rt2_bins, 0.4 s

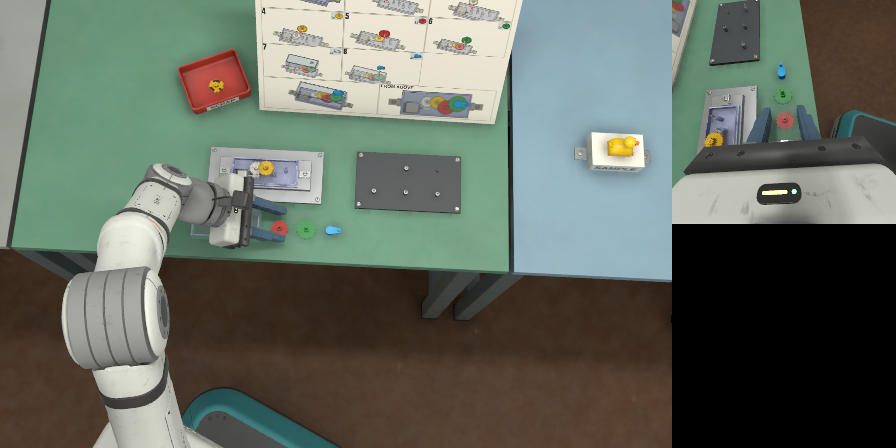R 532 139 36, 31 -64 -71, -90 -43 -1, 36. Camera 281 -100 1291, 23 12 -97, 48 -88 1

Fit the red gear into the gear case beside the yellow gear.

0 128 128 126 128 128 128 171
